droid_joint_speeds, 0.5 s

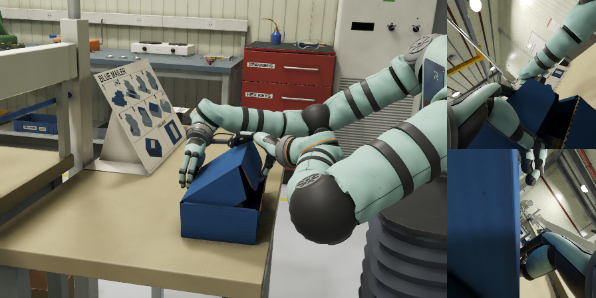R joints 58 16 -20 56 110 -83 -50, 590 -1 862, 8 40 -91, 0 92 40, 7, tips 13 30 104, 17 49 105, 3 49 105. L joints 57 42 -73 126 1 -73 102, 462 -19 924, 56 -34 -75, -64 40 -66, 81, tips 13 9 103, 18 -89 104, 4 -89 106. Torso joints 230. Base. Camera 317 976 1255, 19 -94 -29, -98 -21 4

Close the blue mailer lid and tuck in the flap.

[0.00, 0.00, 0.00, -0.02, 0.00, 0.00, -0.01, 0.90, 0.000, 0.000, 0.000, 0.002, 0.000, 0.000, 0.000, 0.000, 0.000, 0.21, -0.02, 0.01, -0.07, 0.62, -0.09, -0.12, 0.00, -0.001, -0.002, 0.000, 0.000, 0.000, 0.000, 0.000, 0.000, 0.000, 0.002, 0.000, 0.000, 0.000]
